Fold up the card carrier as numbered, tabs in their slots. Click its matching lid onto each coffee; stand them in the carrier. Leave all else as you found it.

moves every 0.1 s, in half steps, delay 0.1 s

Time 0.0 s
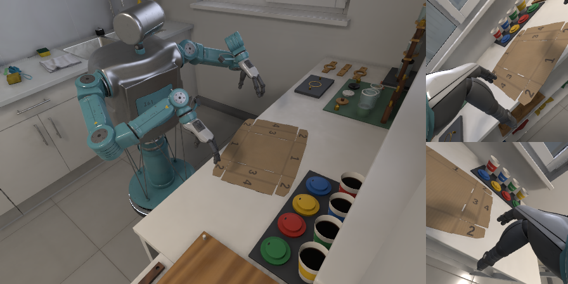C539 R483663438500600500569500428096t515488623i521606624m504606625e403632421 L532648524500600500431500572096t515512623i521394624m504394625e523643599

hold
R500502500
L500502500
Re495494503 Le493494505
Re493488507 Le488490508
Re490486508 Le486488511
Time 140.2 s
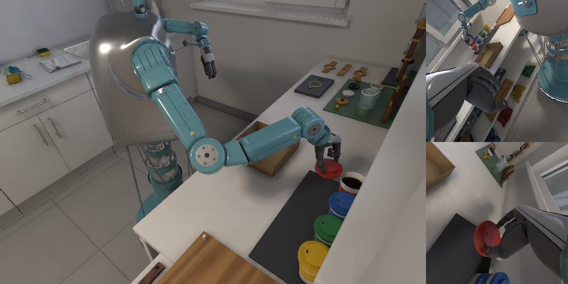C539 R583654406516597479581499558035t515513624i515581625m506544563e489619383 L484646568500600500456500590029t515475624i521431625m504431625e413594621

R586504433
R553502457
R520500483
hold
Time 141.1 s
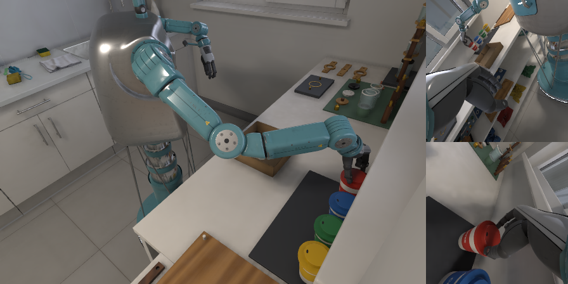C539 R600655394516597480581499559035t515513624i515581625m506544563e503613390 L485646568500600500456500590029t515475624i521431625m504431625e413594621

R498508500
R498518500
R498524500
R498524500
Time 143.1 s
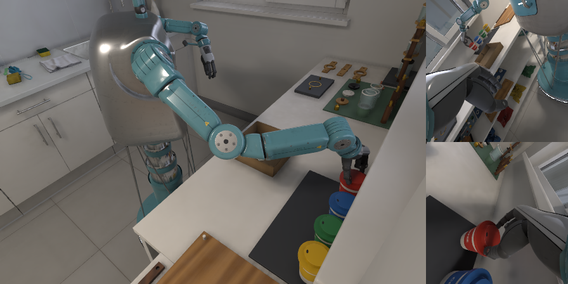C539 R599656394516597480581499559035t515513624i515581625m506545563e503614390 L484646568500600500456500590029t515475624i521431625m504431625e413594621

hold
hold
R500506500
R500512500t500508500i500492500
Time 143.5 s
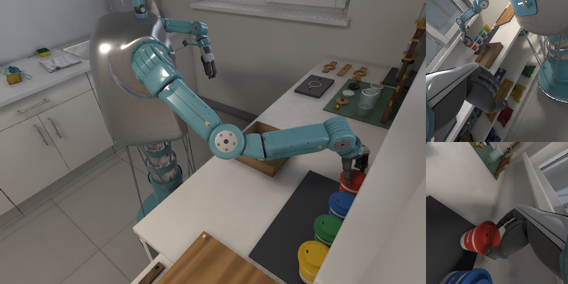C539 R599656394516597480581499559035t513513624i515581625m506545563e503614390 L485646568500600500456500590029t515475624i521431625m504431625e413594621

Rt500503500i500497500
Rt500499500i500501500
Rt501499500
Rt501498500i501502500
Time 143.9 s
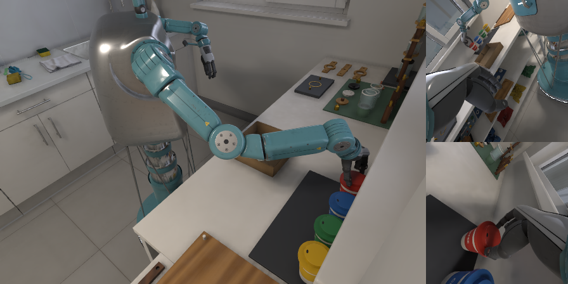C539 R599657394516597480581499559037t513512624i515582625m506545563e503614391 L484646568500600500456500590029t515475624i521431625m504431625e413594621

Rt500497500i500502500
Rt500496500i500504500
hold
R495490503500504500500t501498500i500501500m500499505
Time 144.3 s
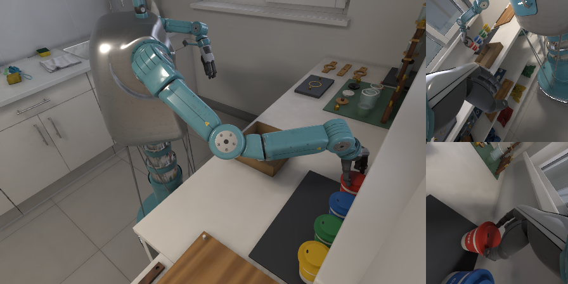C539 R599657394516597480581499559041t513509624i515585625m506545563e503614391 L484646568500600500456500590029t515475624i521431625m504431625e413594621

R486472511500512500500m500499506
R483468515500520500500t502500500m500500506
R488480512500528500500t501500500m500500506
R492492509500532500500m500499505
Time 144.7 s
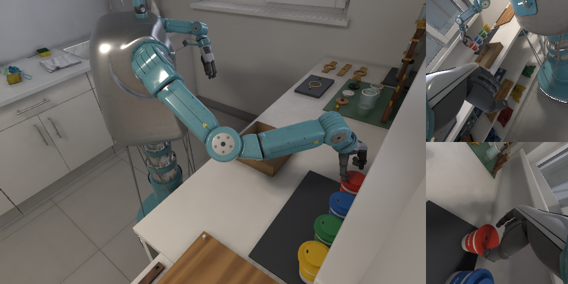C539 R597653396515597478585499552043t514507624i515586625m506544568e500615388 L484646568500600500456500590029t515475624i521431625m504431625e413594621

R494498509500534500500m500499504
R495498505500526498500
R498498502
hold
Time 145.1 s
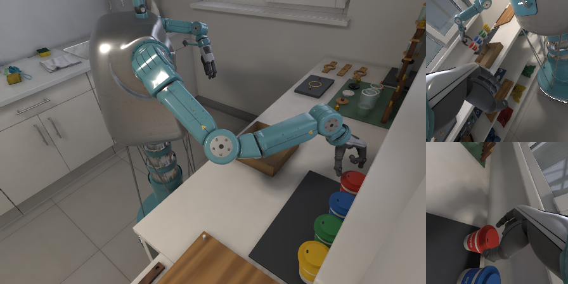C539 R595652398510596476595498532043t515507624i515586625m506543574e499617389 L484646568500600500456500590029t515475624i521431625m504431625e413594621

hold
hold
Rt500499500i500501500m500500501
Rt500495501i501506501m499501512
Rt500489501i503512501m498510532
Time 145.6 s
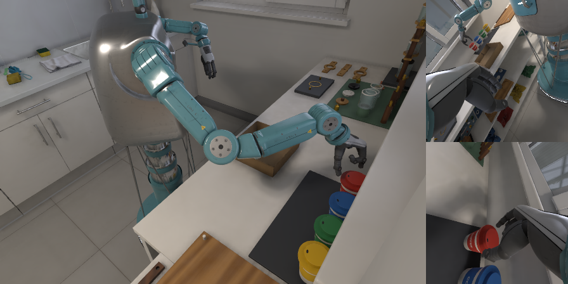C539 R595652398510596476595498531043t515507624i515587625m506543575e499617389 L484646568500600500456500590029t515475624i521431625m504431625e413594621

Rt500484499i505513500m498538546
Rt500486498i505512498m498559537
Rm500544518
Rm500525502
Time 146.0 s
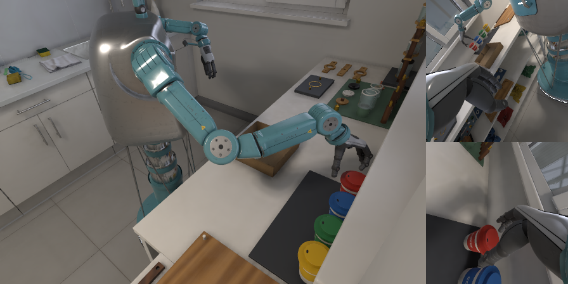C539 R595652398510596476595498531091t515490624i521603625m504588626e499617389 L484646568500600500456500590029t515475624i521431625m504431625e413594621

Rm500512499
hold
R509512494t500502501i500498501m500502500
R527534479500500502500
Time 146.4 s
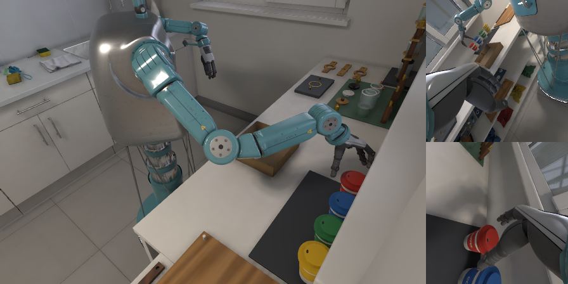C539 R596652398510596476595498531096t515488623i521605624m504606625e499617389 L484646568500600500456500590029t515475624i521431625m504431625e413594621

R529548475
R517546485
R505532497
R500514500
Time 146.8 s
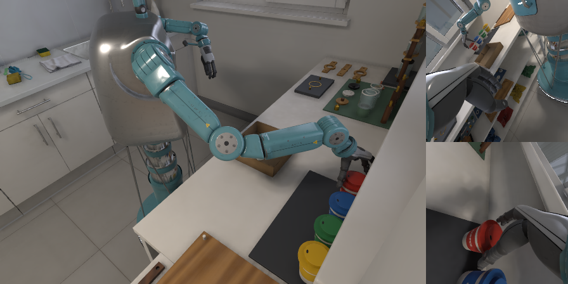C539 R600661394509597476595499531096t515490624i521602625m504604625e502617393 L485646568500600500456500590029t515475624i521431625m504431625e413594621

hold
hold
Rt500506501i500496500m500495500
Rt500512501i500491500m500489500
Rt500512501i500492500m500488500
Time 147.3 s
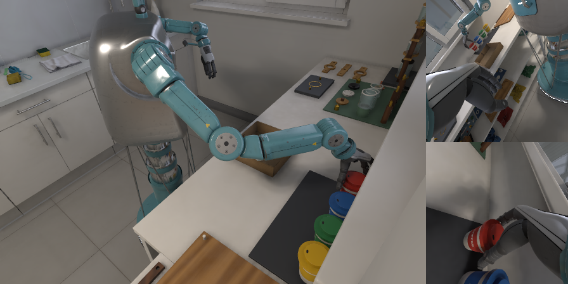C539 R600662394509597476595499531096t515491624i521601626m504603625e502617393 L484646568500600500456500590029t515475624i521431625m504431625e413594621

Rt500505501i500507498m500488500
Rt501495499i500507499m500497500
R500500500t499496499i500498500m500499500
Rt499504501i500491501
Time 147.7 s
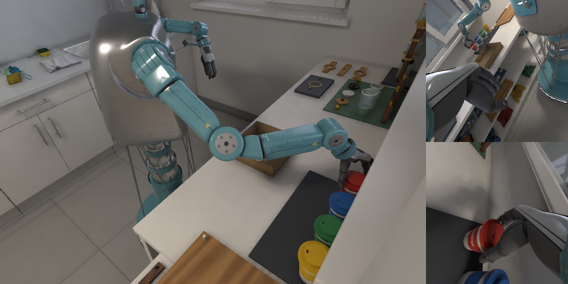C539 R600662394509597476595499531085t515497625i521602625m504593625e502618393 L485646568500600500456500590029t515475624i521431625m504431625e413594621

Rt500509502i500491501m500498500
hold
Rt500506501i500495500m500496500
hold
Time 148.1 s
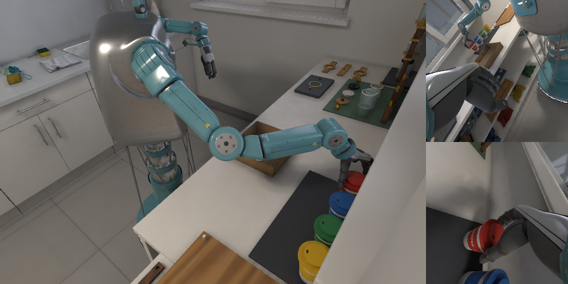C539 R600662394509597476595499531080t515499626i521594626m504593625e502618393 L484646568500600500456500590029t515475624i521431625m504431625e413594621

hold
Rt500507501
hold
Rm500496500
R498498502
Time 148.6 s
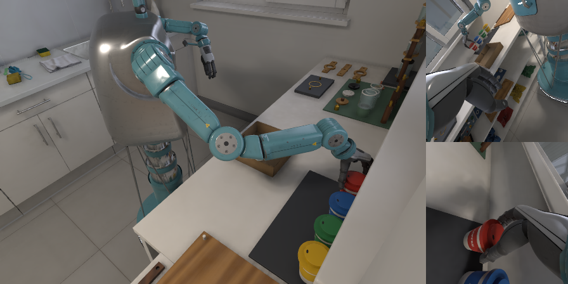C539 R600662394509597475595499531079t515499626i521593626m504593625e502618393 L484646568500600500456500590029t515475624i521431625m504431625e413594621

R490484508
R480466519
R464452540500502498500
R445448561
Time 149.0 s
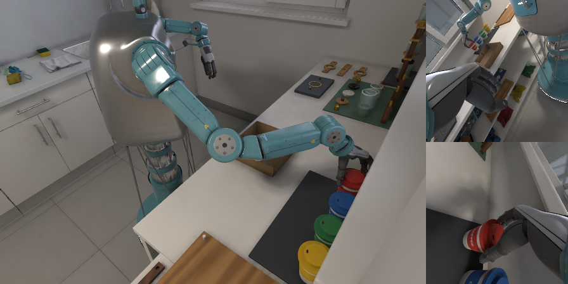C539 R598659396509597475595499531079t515499626i521593626m504592625e500618392 L485646568500600500456500590029t515475624i521431625m504431625e413594621

R435452573
R434460579502502502500
R435476585502502502500
R437488592
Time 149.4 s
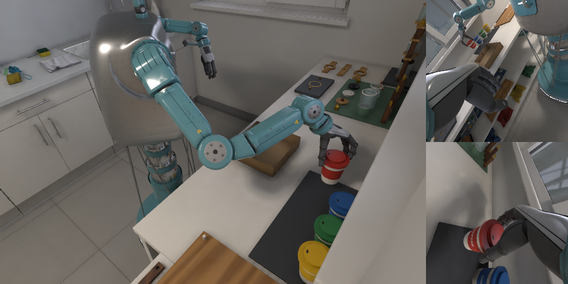C539 R585649410509596475595498530079t515499626i521593626m504592625e494621388 L484646568500600500456500590029t515475624i521431625m504431625e413594621

R437494594500502500500
R439496592
R439498592
R439498592
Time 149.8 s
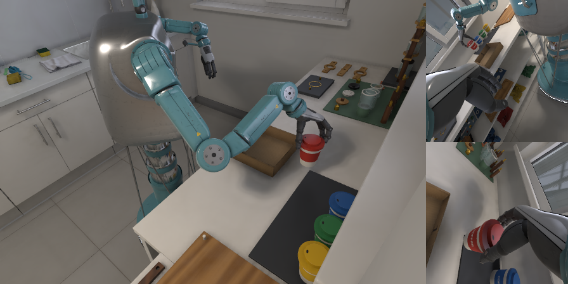C539 R572647429509596475596498529079t515499626i521593626m504592625e491626392 L484646568500600500456500590029t515475624i521431625m504431625e413594621

R439496594
R439496592502502502500
R439496592
R439498592500502500500
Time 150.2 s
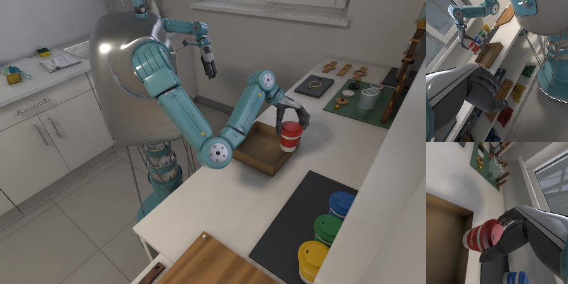C539 R559647449509597476596498528079t515499626i521593626m504592625e492632402 L484646568500600500456500590029t515475624i521431625m504431625e413594621

R439496594
R439498592
R439498592500502500500
R443498587t499506501m501496500
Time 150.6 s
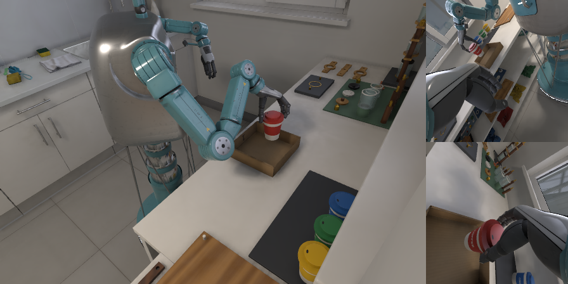C539 R546647469509597475596498527079t515499626i521593626m504592625e494637416 L484646568500600500456500590029t515475624i521431625m504431625e413594621

R463496554
hold
R500500502
hold
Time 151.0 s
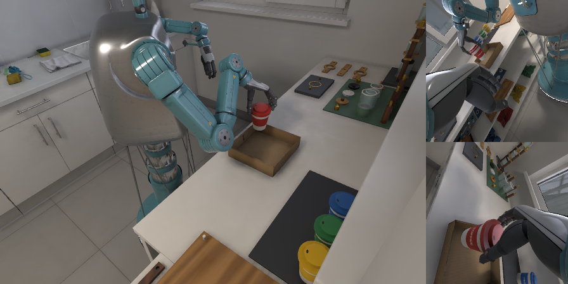C539 R538646480509596475596498526079t515498626i522593626m504592626e494639427 L484646568500600500456500590029t515475624i521431625m504431625e413594621

hold
hold
hold
hold
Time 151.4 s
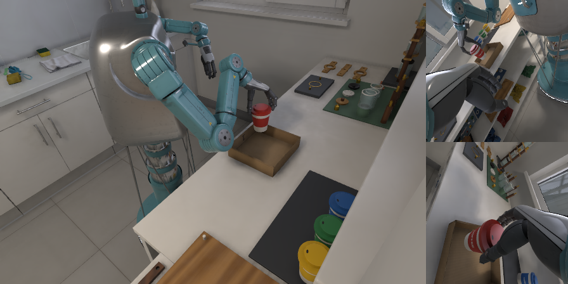C539 R538646481509597475596498526079t515498626i522593626m504592626e494639427 L484646568500600500456500590029t515475624i521431625m504431625e413594621

hold
hold
hold
hold
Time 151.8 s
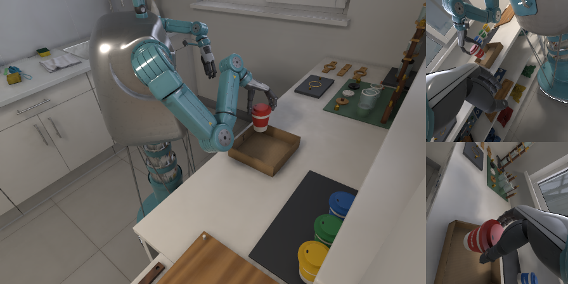C539 R538646481509597475596498526079t515498626i522593626m504592626e494639427 L485646568500600500456500590029t515475624i521431625m504431625e413594621

hold
hold
hold
hold
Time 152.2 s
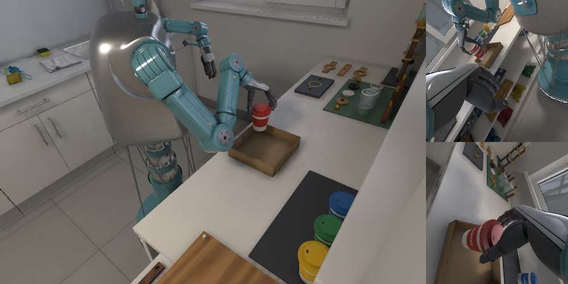C539 R538646481509597475596498526079t515498626i522593626m504592626e494639427 L485646568500600500456500590029t515475624i521431625m504431625e413594621

hold
hold
hold
R500532500
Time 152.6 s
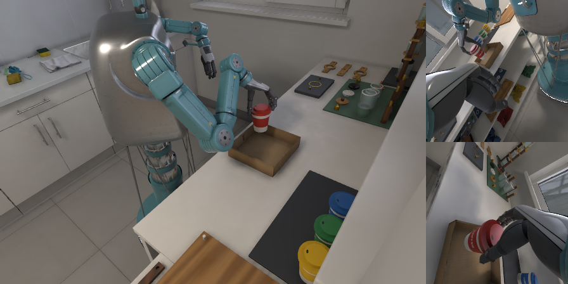C539 R538646481509597475596498526079t515498626i522593626m504592626e493639427 L485646568500600500456500590029t515475624i521431625m504431625e413594621

R500564500
R498572498
R500558500
R500544500
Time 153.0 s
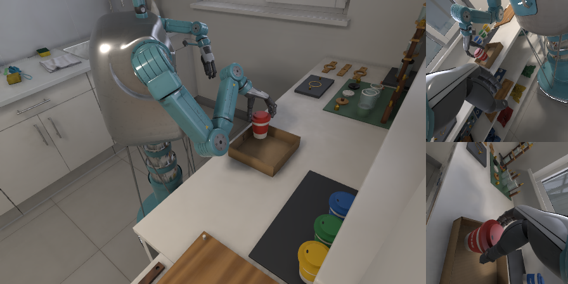C539 R538657480508597475596498526079t515498626i522593626m504592626e489641424 L485646568500600500456500590029t515475624i521431625m504431625e413594621

R500530500
R500514500
Rt501507501i499496501
hold
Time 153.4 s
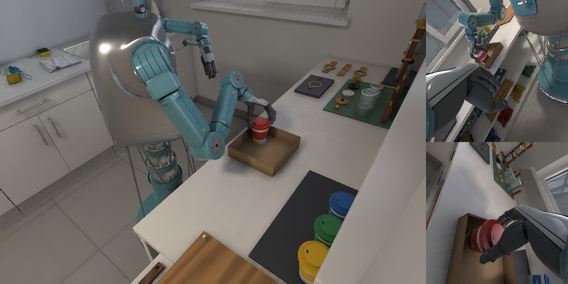C539 R538663481509597475596498526079t514498626i522593626m504592626e486643422 L484646568500600500456500590029t515475624i521431625m504431625e413594621

hold
R498504500t500503501i500498500m500498500
Rt499500500i500500499m500500501
R498504498500500502500t500499500i500501500m500501500
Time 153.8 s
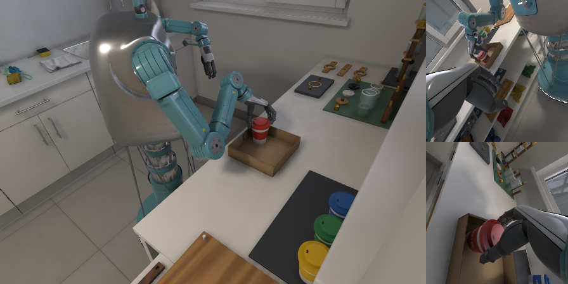C539 R538663481509597475596498526080t514498626i521593626m504592626e486643422 L484646568500600500456500590029t515475624i521431625m504431625e413594621

Rt500499500i500502500m500502500
Rt500498500i500502501m500502500
Rt500498500i500503501m500503500
Rt500498500i500502500
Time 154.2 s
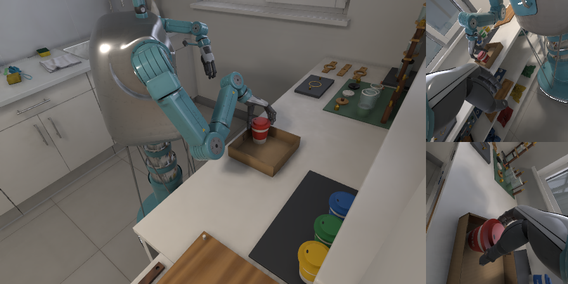C539 R538664480508597475596499526085t514495625i521596626m504595626e486643422 L484646568500600500456500590029t515475624i521431625m504431625e413594621

hold
Rt500501500
Ri500502499
Rt500504501i500503498
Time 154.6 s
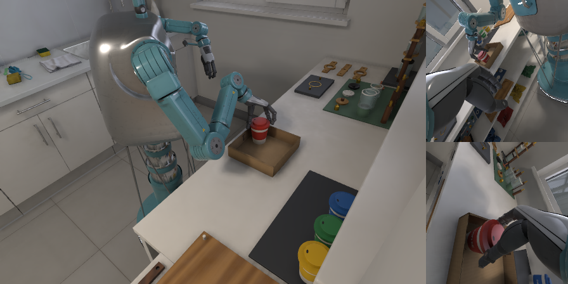C539 R538664480508597475596499526089t514493624i521596627m504597626e486643422 L484646568500600500456500590029t515475624i521431625m504431625e413594621

Ri500504497
hold
Rt501502501i501501498
R502494500i500501501m500501500
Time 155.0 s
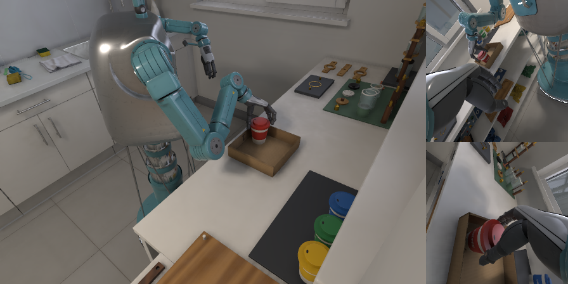C539 R538664480508597475596499526087t514496625i521598625m504597626e486643422 L484646568500600500456500590029t515475624i521431625m504431625e413594621

R503458496t501497500i500504501m500507500
R507426487t501494499e533484506
R519442455t501493498e525480474
R534478421500502500500t500496499i500502499e506482438
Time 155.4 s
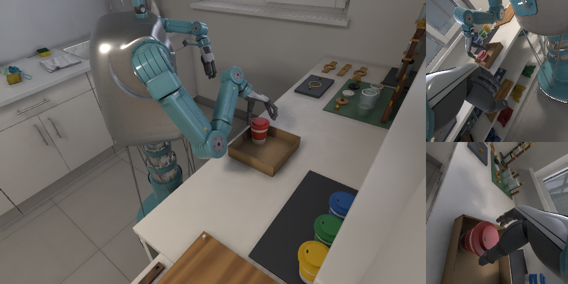C539 R539656479508597476596499527093t515493625i521602626m504602626e489641423 L484646568500600500456500590029t515475624i521431625m504431625e413594621

R541498404
R542502400500502500500
R541502402t500501500
R541500402
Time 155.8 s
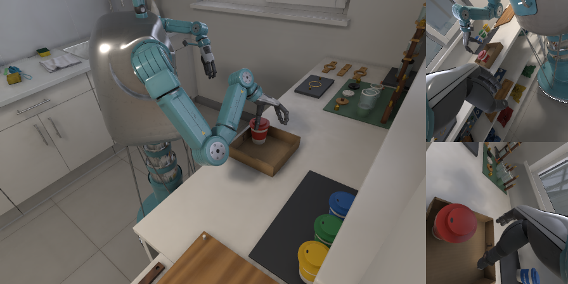C539 R547653461508597476597499525096t515489624i521599626m504604626e488637408 L485646568500600500456500590029t515475624i521431625m504431625e413594621

R541500402500502500500
R541502402
R541502402500502500500
R541500402
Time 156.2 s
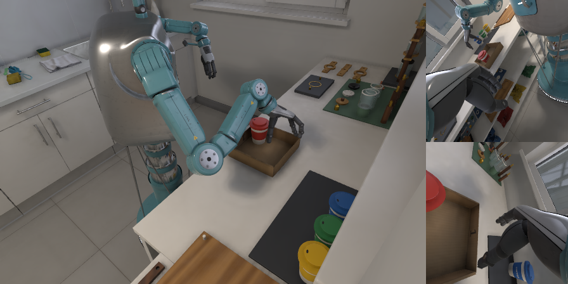C539 R554653443507597476597499525096t515491624i521599626m504604626e485631393 L484646568500600500456500590029t515475624i521431625m504431625e413594621

R541500402498502500500
R539502402
R541502402500502498500
R541502402
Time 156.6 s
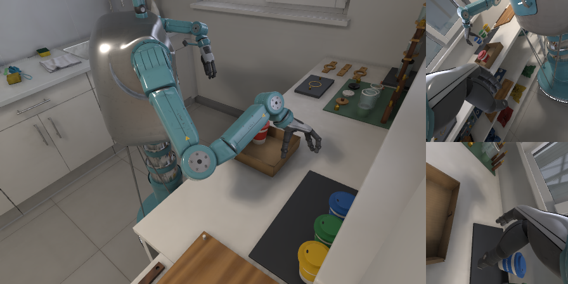C539 R564654419507597475597499524096t515490624i521599626m504604626e481624382 L484646568500600500456500590029t515475624i521431625m504431625e413594621

R541500402500502500500
R541500402
R541500402498502500500
R541500402
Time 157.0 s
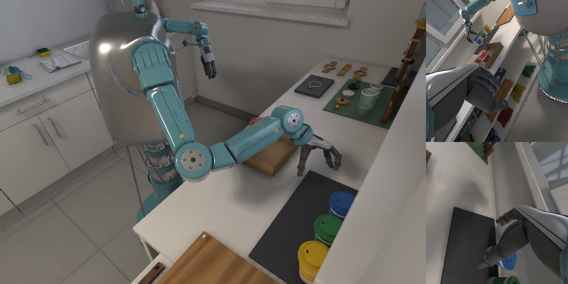C539 R572654401507597476597499522096t515490624i521599626m504604626e480617376 L484646568500600500456500590029t515475624i521431625m504431625e413594621

R541500404500502500500
R536502409500502500500
R523502443
R508500479
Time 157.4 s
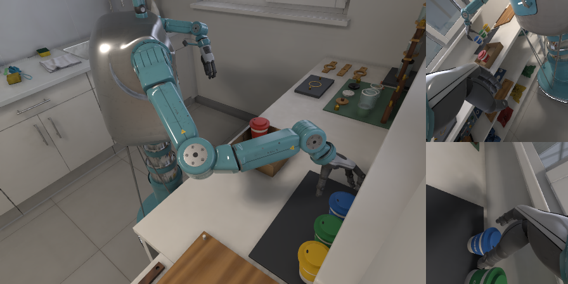C539 R581654378506597476598499521096t515490624i521599626m504604626e484612374 L484646568500600500456500590029t515475624i521431625m504431625e413594621

hold
hold
hold
R507518493500504500500
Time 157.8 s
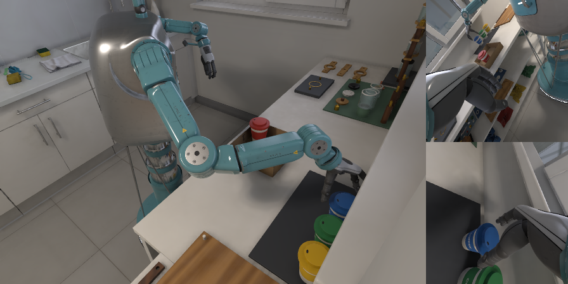C539 R582654375506597475598499521096t515490624i521599626m504604626e485612374 L484646568500600500456500590029t515475624i521431625m504431625e413594621

R515534487500508500500
R512538488
R505532497
R500518500
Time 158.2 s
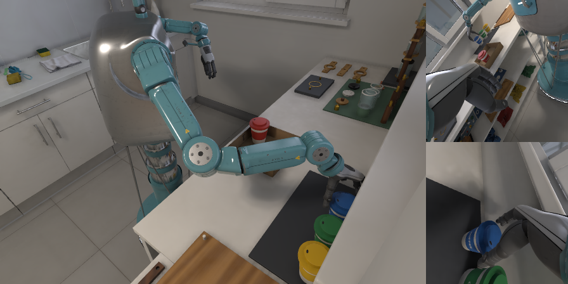C539 R584659373505597475598499518096t515490624i521599626m504604626e487614377 L485646568500600500456500590029t515475624i521431625m504431625e413594621

hold
R498502500
Rt500506501i500505499m500499500
Rt500511501m500493500
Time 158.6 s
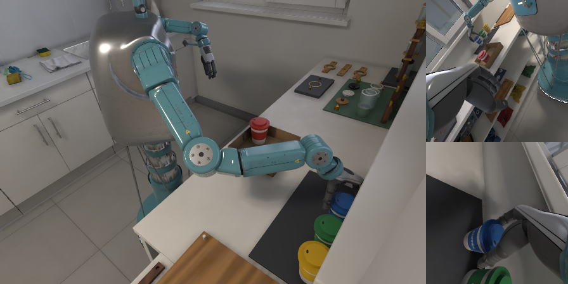C539 R584662373506597475598499518096t515490624i521600626m504604626e486615378 L484646568500600500456500590029t515475624i521431625m504431625e413594621

Rt500514501m500489500
Rt500512500m500489500
Rt499500500m500489500
Rt500501500i500495501m500500499
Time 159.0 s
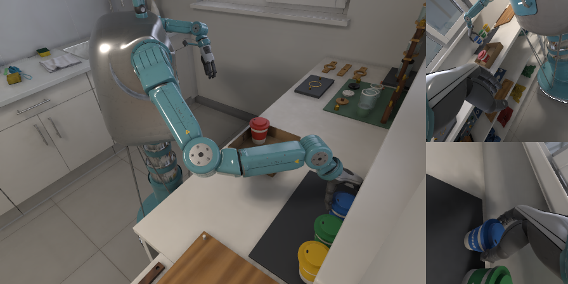C539 R584662373505597475598499518083t516502625i521604625m504596626e486615377 L484646568500600500456500590029t515475624i521431625m504431625e413594621

Rt500507501i500493502
Rt500513501i500491503m500501500
Rt500511500m500497500
Rm500495500
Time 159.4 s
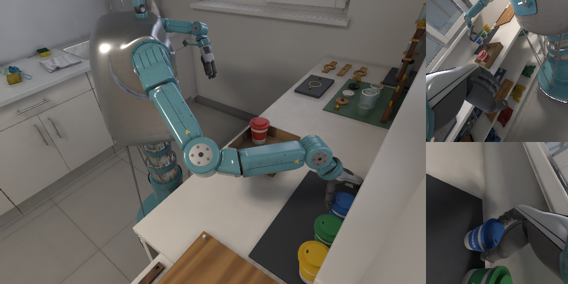C539 R584662373505597475598499518079t516503625i521599626m504597625e486615377 L484646568500600500456500590029t515475624i521431625m504431625e413594621

Ri499494501
hold
hold
hold
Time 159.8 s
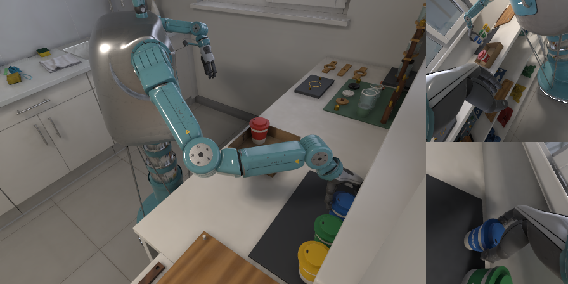C539 R584662373506597475598499518078t516503624i521597627m504596625e486615377 L485646568500600500456500590029t515475624i521431625m504431625e413594621

hold
hold
R500498500
Rt499509500i500497500
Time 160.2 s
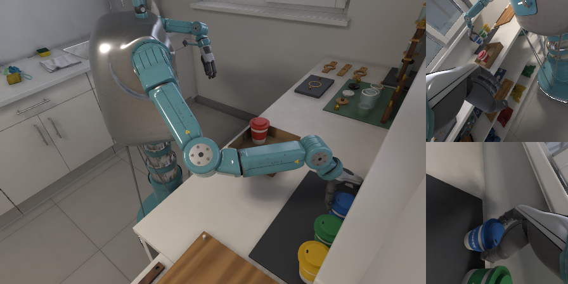C539 R584662373506597475598499518078t516503624i521597627m504596625e486615377 L484646568500600500456500590029t515475624i521431625m504431625e413594621

hold
hold
hold
hold
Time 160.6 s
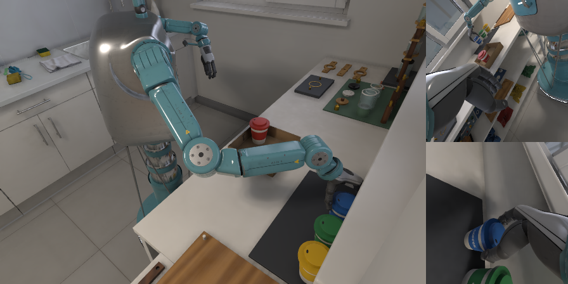C539 R584662373505597475598499518078t516504624i521597626m504596625e486615377 L485646568500600500456500590029t515475624i521431625m504431625e413594621

R492480511
R479462522500502500500
R461452543500506500500
R444450560500512500500
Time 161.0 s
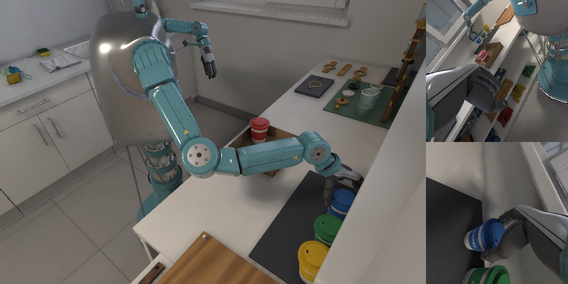C539 R582658375505597475599499517078t515504624i521597626m504596625e485614376 L485646568500600500456500590029t515475624i521431625m504431625e413594621

R435454573500514500500
R433462581500514500500
R436476587500514500500
R438488590500514500500
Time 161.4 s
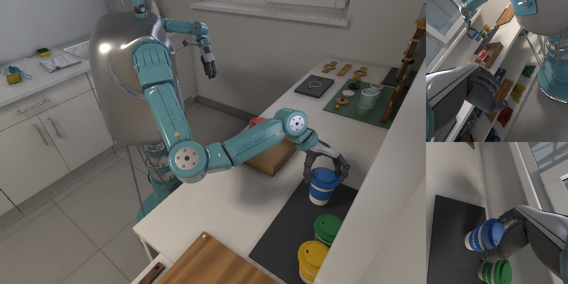C539 R569649390504597474600498508078t515504624i521597626m504596625e478614372 L484646568500600500456500590029t515475624i521431625m504431625e413594621

R439496594502514502500
R439498594502512502500
R439496594500512500500
R439496594500512500500
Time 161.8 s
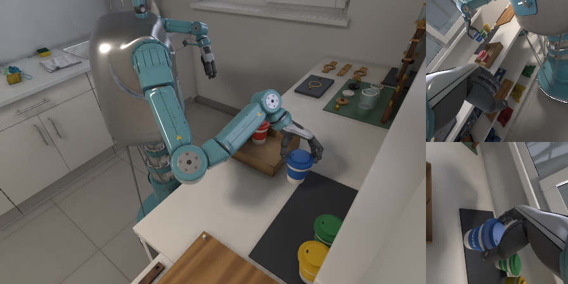C539 R556647409501597474600498498078t515504624i521597626m504596625e477620377 L485646568500600500456500590029t515475624i521431625m504431625e413594621

R439496594500512502500
R442498589500512502500
R456498569500510500500
R472496552502506500500e535494517
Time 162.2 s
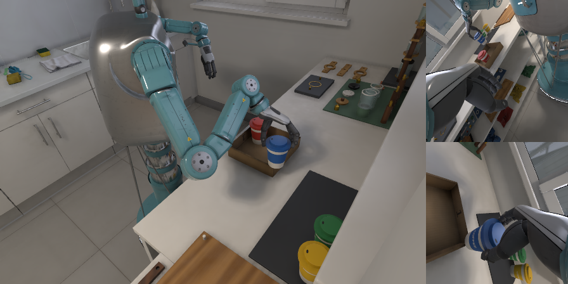C539 R543647429499596474599498489078t515504624i521597626m504596625e482629388 L485646568500600500456500590029t515475624i521431625m504431625e413594621

R479496543e563440478
R479498537502502502500e583398459
R478500530500504502500e585390472
R476500530502506502500e578398495
